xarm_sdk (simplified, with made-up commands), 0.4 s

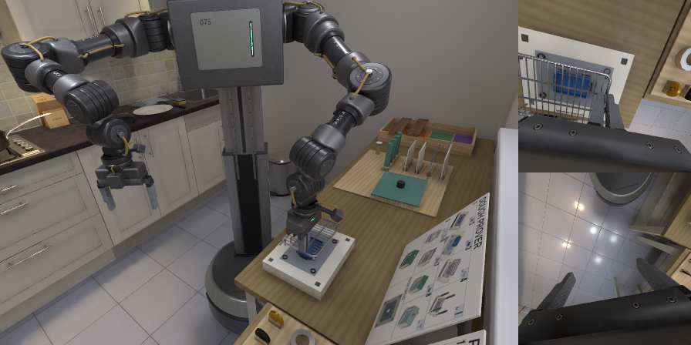R 491 -259 1002, 0 0 -100, 0 100 0, 110. L 514 207 858, 0 0 -100, 80 -59 0, 5. Base. Camera 1103 129 1413, -88 -5 -47, -3 100 -6
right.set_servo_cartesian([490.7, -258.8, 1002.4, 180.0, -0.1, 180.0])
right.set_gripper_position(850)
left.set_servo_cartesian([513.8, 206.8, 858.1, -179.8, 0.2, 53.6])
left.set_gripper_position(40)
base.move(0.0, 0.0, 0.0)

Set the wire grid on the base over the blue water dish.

right.set_servo_cartesian([490.3, -257.9, 1003.0, 180.0, 0.0, 180.0])
left.set_servo_cartesian([520.5, 203.1, 836.2, -179.9, 0.1, 53.6])
left.set_gripper_position(0)
